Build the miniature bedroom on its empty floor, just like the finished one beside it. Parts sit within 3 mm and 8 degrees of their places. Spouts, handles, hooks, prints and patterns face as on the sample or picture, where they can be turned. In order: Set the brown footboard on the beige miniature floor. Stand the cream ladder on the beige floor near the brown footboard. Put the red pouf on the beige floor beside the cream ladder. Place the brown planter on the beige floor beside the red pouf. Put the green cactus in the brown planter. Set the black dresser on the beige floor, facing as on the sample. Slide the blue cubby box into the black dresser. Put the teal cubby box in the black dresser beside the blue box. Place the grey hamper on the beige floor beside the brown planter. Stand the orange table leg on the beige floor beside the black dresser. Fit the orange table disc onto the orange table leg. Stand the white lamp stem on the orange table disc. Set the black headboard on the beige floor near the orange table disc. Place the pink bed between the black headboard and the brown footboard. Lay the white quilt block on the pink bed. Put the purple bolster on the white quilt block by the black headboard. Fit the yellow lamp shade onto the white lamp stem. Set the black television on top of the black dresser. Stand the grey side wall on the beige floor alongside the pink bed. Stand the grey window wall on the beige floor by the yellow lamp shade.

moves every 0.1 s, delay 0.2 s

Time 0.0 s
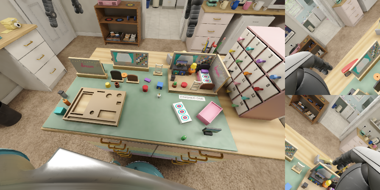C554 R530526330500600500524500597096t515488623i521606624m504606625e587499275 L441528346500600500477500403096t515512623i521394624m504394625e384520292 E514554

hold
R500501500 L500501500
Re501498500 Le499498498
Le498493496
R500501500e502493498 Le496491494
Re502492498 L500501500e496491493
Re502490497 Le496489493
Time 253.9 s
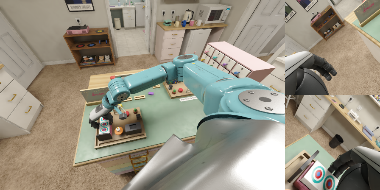C547 R452615310500600500403500478041t515518624i523574625m506574625e542558344 L384584245500600501538500408059t515491625i524416625m507416625e392536149 E458547

R500503500
R500502500
R500501500
hold
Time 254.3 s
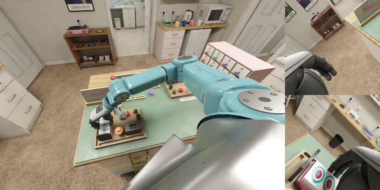C547 R452617310500600501403500478041t515517624i523574625m506574625e542559343 L384583245500600501538500408059t515491625i524416625m507416625e392536149 E458547

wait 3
R500501500
hold
Rt500515498m501494499
hold
R501501499
R501501499499499499500t500511498i500495499m500496499
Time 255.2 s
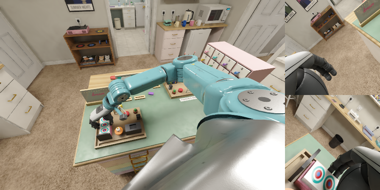C547 R452617310500600501403500478041t515517625i523573625m506574625e542559343 L384584245500600501538500408059t515491625i524416625m507416625e392536149 E458547

Rt500504500i500498500m500498500
Rt500499500i500501500m499500500
R500502500500500500500t500499500i500501500m500501500
Rt500498500i500502500m500502500
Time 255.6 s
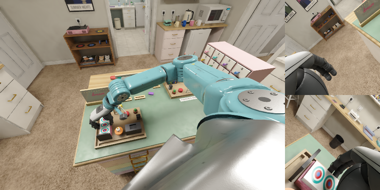C547 R452617310500600500403500477043t515516625i524574626m507574625e542559344 L384584245500600501538500408059t515491625i524416625m507416625e392536149 E458547

Rt500498500i500503500m500504500
R500501500t500495500i500506500m500508501
Ri500506500m500510501
Rt500497500m500506501
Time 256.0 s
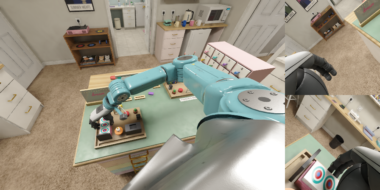C547 R452617310500600500403500477049t515513625i524578626m506577625e542559343 L384584245500600501538500408059t515491625i524416625m507416625e392536149 E458547

Rm500502500
R500499500t501500500m500499500
R500494500
R500488501
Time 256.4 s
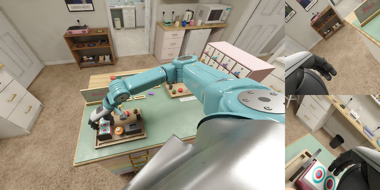C547 R452617310500600500403500477057t515510625i524582626m506583626e542559343 L384583245500600501538500408059t515491625i524416625m507416625e392536149 E458547

R503481503t500501500
R506476507500501500500e508483504
R514476516500503500500
R523478524500505500500
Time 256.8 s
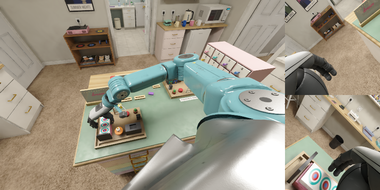C547 R453611311500600500403500477056t515511625i524582626m506582626e544555345 L384584245500600501538500408059t515491625i524416625m507416625e392536149 E458547

R530483532500506500500
R534488536500507499500
R536492538500507499500
R536495538500507500500
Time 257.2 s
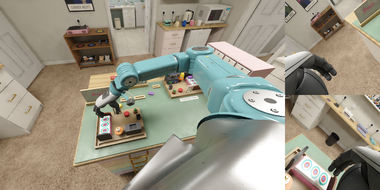C547 R465602324500600500401500486056t515511625i524582626m506582626e559549344 L384584245500600501538500408059t515491625i524416625m507416625e392536149 E458547

R537498539500507500500
R537499539500508499500
R536500539500508499500
R536502539500507500500
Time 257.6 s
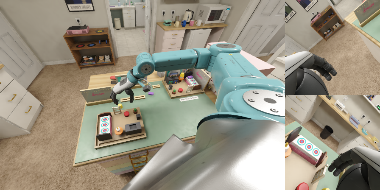C547 R479601339500600500400500495056t515511625i524582626m506582626e576545339 L384584245501600501538500408059t515491625i524416625m507416625e392536149 E458547

R537504539500507500500
R537507539500507499500
R536511538500507499500
R534515536500507500500
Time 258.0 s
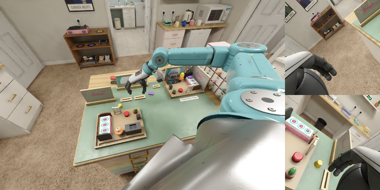C547 R495602355500600500400500506056t515511625i524582626m506582626e587543333 L384584245500600501538500408059t515491625i524416625m507416625e392536149 E458547

R530521532500507500500
R526526527500505499500
R518528518500503499500
R510527511501502500500
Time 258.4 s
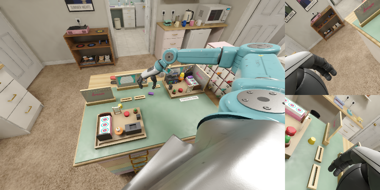C547 R508609370500600499401500516056t515511625i524582626m506582626e590543331 L384584245500600501538500408059t515491625i524416625m507416625e392536149 E458547

R505523505
R502517502500501500500
R501509500
R500503500
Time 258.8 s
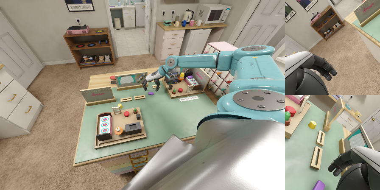C547 R513621375500600499402501519056t515511625i524582626m506582626e588546332 L384584245500600501538500408059t515491625i524416625m507416625e392536149 E458547

hold
hold
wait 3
R499499500
hold
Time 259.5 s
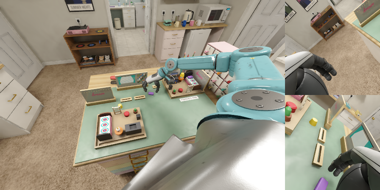C547 R513621375500600499402501519056t515511625i524582626m506582626e588546332 L384584245500600501538500408059t515491625i524416625m507416625e392536149 E458547

hold
hold
R500504499t500504500i500496500m500495500
R501508498501500500500
R501510498t500504500i500496500
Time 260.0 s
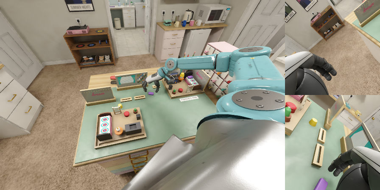C547 R513622375500600499402501519054t515512625i524581626m506581626e588546332 L384584245500600501538500408059t515491625i524416625m507416625e392536149 E458547

R501510499i500499500e497500502
R500509500t500507499i500496499m500496499e497499502
R500506501t500501500i500499500m500500499
Rm500501500
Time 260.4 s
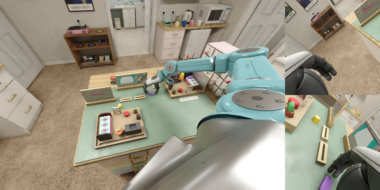C547 R513626374500600500402500519046t515516625i524577625m506577625e587546333 L384584245500600501538500408059t515491625i524416625m507416625e392536149 E458547

R500501499
Rt500499500i500501500
hold
Rt500503500i500497500m500497500
